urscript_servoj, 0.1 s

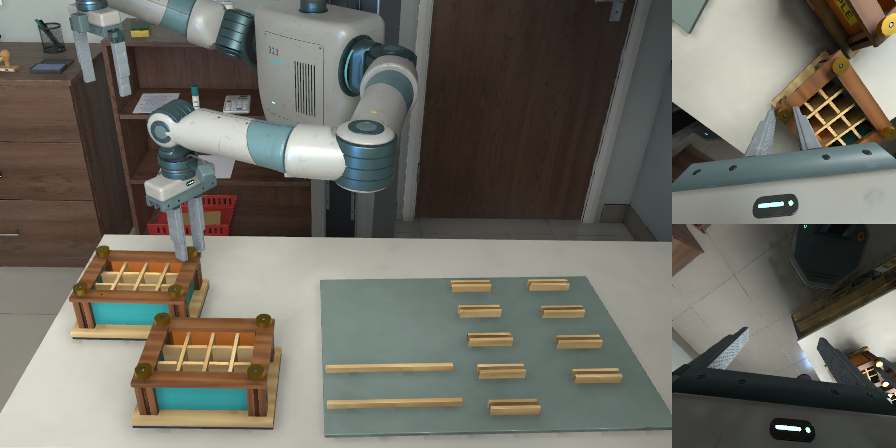R joints 120 54 -89 121 -62 102 -110, 453 -271 310, 0 0 -100, 0 100 0, 128. L joints 91 34 -88 106 -89 92 165, 583 141 108, 0 0 -100, 100 5 0, 33. Torso joints 593. Base. Camera 1204 1005 801, -66 -53 -52, -63 77 1
servoj([2.0931, 0.9463, -1.5591, 2.1157, -1.0777, 1.7757, -1.9178]) # right
rq_move(0) # right
servoj([1.5871, 0.5902, -1.5382, 1.8472, -1.5506, 1.6088, 2.8771]) # left
rq_move(189) # left
set_torso([0.593])
set_base([0.000, 0.000, 0.0000])

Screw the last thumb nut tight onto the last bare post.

servoj([1.5870, 0.5915, -1.5377, 1.8475, -1.5497, 1.6096, 2.8902]) # left
set_base([0.000, 0.000, -0.0002])
